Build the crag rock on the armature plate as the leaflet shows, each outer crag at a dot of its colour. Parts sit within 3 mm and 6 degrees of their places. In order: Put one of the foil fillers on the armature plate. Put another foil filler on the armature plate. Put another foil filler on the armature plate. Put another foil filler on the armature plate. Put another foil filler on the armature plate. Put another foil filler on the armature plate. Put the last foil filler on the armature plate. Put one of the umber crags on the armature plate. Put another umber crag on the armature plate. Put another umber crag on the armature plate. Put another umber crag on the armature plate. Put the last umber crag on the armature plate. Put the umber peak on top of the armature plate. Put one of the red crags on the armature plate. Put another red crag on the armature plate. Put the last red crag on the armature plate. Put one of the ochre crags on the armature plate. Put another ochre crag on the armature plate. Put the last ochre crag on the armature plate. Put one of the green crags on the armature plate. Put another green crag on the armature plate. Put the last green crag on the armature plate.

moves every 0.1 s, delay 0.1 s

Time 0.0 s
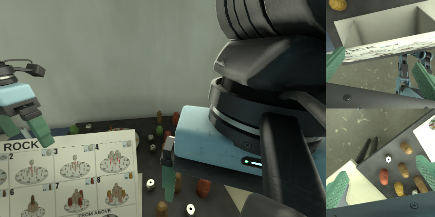C528 R513545266501600499404501528110e588506257 L418547299501600500596500472110e366499243 E516528

hold
R500497500e499504504 L500497500
R500491499e496508510 L500490499e497496502
R499483499501500500500e494506513 L500482499501500500500e495490502
R499476499e493499510 L499476500e496483501
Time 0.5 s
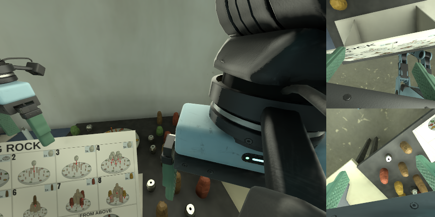C528 R514544267501600500404501528110e587511261 L419546300501600501596500472110e365500245 E516528

R500471499e492494507 L499471499501500500500e498478499
R500473499e493490503 L500473499e499476498
R500478499501500499500e495488500 L500478499e499476498
R500480500e496488498 L500480499500500500500e499476498
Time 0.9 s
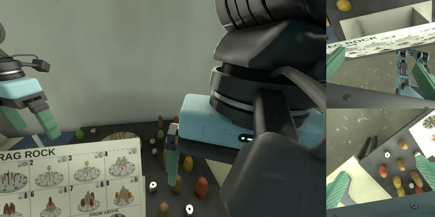C528 R515544270501600501404500528110e586519267 L420545304501600502596500472110e366503248 E516528

R500480500500500500500e497487496 L500480500e500475498
R500481500e497488495 L500481501e501475498
R501483501e496491495 L500483501e501476499
R501487502499500500500e497495494 L501488501499500500500e501476501
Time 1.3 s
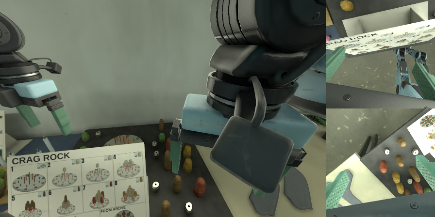C528 R517546277501600501404501528110e586524272 L422547311501600502596500472110e368503254 E516528

R500496503498500501500e498500495 L501496503498500500500e502482503
Re500505499 L501502503e502493504
R501504502
L500499500
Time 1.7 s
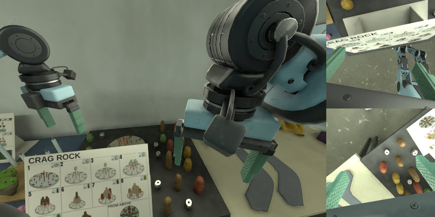C528 R519551284500600499404500528110e587530276 L424553317500600500596499472110e371501261 E516527

hold
hold
R500499499 B501502503
B505506510
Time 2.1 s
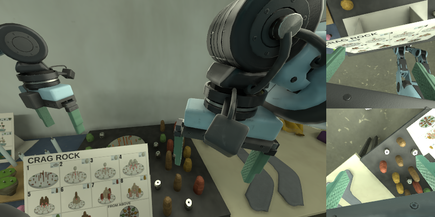C528 R519550283500600499404500528110e587530276 L424552317501600500596499472110e371502261 E516528

B511513519
B516519529
B520525537
B523530544
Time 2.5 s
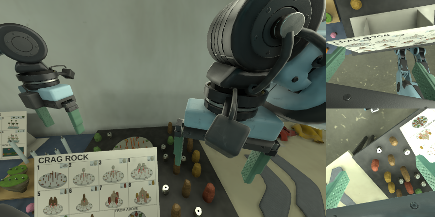C528 R519550283500600500404500528110e588530273 L423552317501600501596500472110e372502261 E516527

B525533549
B526535552
B527536553
B527536553
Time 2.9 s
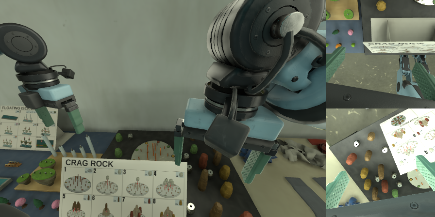C528 R519550283500600499404500528110e589530272 L424552317501600501596499472110e373502261 E516528

B526534551
B524531546
B521527540
B517522533
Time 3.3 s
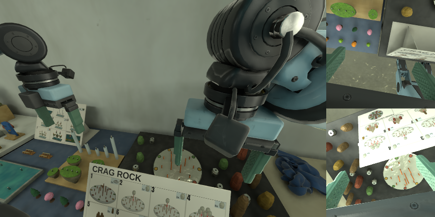C528 R519550283500600499404501528110e589530272 L424552317501600500596499472110e372502260 E516528

B512516525
B507509515
hold
hold
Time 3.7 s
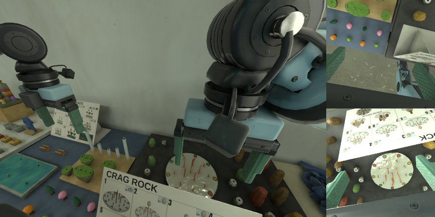C528 R519550283501600499404501528110e587530275 L424552317501600500596499472110e371502260 E516528

hold
hold
hold
hold
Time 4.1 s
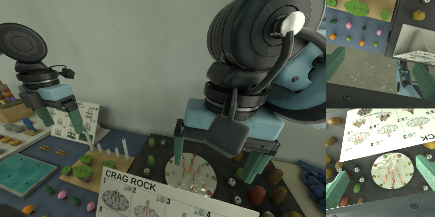C528 R519550283500600500404500528110e587530276 L424552317501600501596499472110e371502261 E516528

hold
hold
E497503
E482520
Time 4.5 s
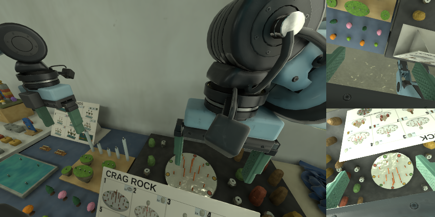C528 R519550283500600500404500528110e586530276 L423552317501600501596500472110e370502261 E516528

E460546
E442567
E440569
E456549
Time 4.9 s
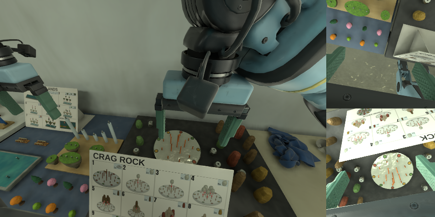C541 R506545289500600500400500508110e574524295 L407546303501600501600499491110e366496237 E505541

hold
hold
hold
hold
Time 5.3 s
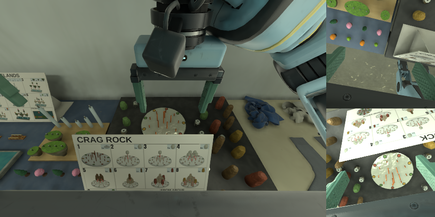C546 R501542290500600500400500500110e569522303 L401544296501600501600499500110e365494228 E500546

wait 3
B506497500
B515494500
B519493500
B513495500
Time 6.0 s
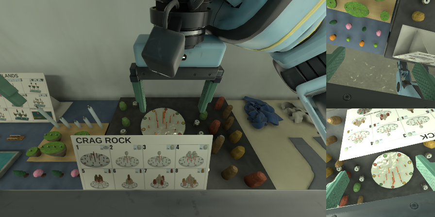C546 R501542291501600500400501500110e569522304 L401544297501600501600499500110e366494229 E500546

hold
hold
hold
hold
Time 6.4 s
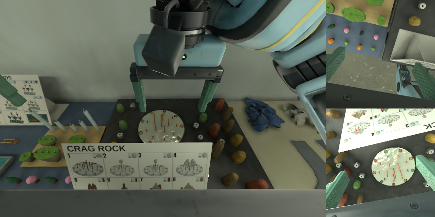C546 R501542290500600499400500500110e568522303 L400544296500600501600500500110e365494227 E500546

hold
hold
hold
hold
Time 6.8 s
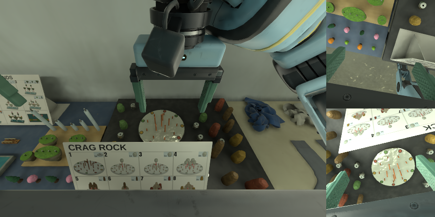C546 R501542290500600499400500500110e568522302 L400544296501600501600499500110e365494227 E500546

hold
R509512508500500500460e516500498 L488496493500500500460
R518523516500500500460e532499494 L475494485500500500460
R523530519500500500460e540496490 L465500478500500500460
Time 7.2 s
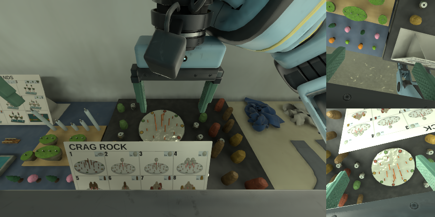C546 R504546292501600499400501500101e575522301 L397543294501600501600499500110e362498223 E500546

R525531520501500500460e541493487 L461508475
R527535523500500500473e538501488 L462517477
R528535524 L468521482e487536481
R528537524500502500500 L473527486499500501460e499511475
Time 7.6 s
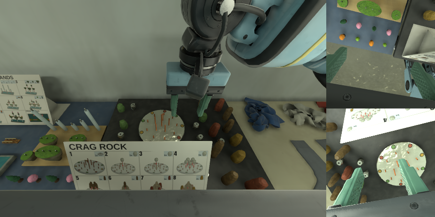C546 R513558300500600500400500500052e588521298 L383546286501600502600499499098e355513217 E500546

R529542524500509500500 L476535489499500501469e505498473
R529546523501515500500 L481541493
R526548522501519500500 L492543503
R524549521500522500500 L505542514
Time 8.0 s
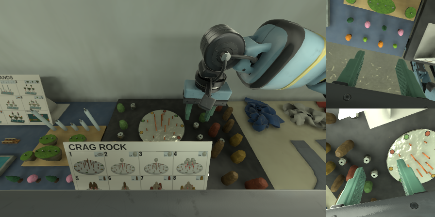C546 R527579312500600500401500515052e602535294 L372563282501600501600499499052e355517207 E500546

R524550521500524500500 L521539525e486532533
R523548519500524500500 L530531530e485547547
R519544516501521500500 L532522530e489556550
R516540514501519500500e508523493 L530515527500499500500e497563552
